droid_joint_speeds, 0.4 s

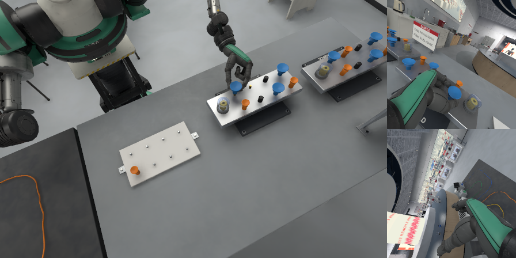R joints 78 18 13 126 -33 -106 96, 424 -485 493, 95 -30 10, -26 -91 -32, 96, tips 15 -12 123, 21 106 124, 4 106 125, -13 107 122, -28 104 102. L joints 79 100 -82 127 23 -23 137, 539 330 105, 59 -63 -51, -75 -66 -4, 11, tips 15 -30 124, 15 -66 125, 6 -45 64, -10 -42 57, -22 -41 52. Torso joints 188. Base. Camera 850 22 665, -41 17 -90, 53 85 -8

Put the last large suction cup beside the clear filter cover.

[0.00, 0.00, 0.00, 0.00, 0.00, 0.00, 0.00, 0.00, 0.000, 0.000, 0.000, 0.000, 0.000, 0.000, 0.000, 0.000, 0.000, 0.000, 0.000, 0.000, 0.000, 0.000, 0.000, 0.01, -0.02, -0.07, -0.01, -0.15, 0.01, 0.12, 1.00, 0.000, 0.000, 0.000, 0.000, 0.000, 0.000, 0.000, 0.000, 0.000, 0.000, 0.000, 0.000, 0.000, 0.000, 0.000, 0.000, 0.000, 0.000, 0.000]
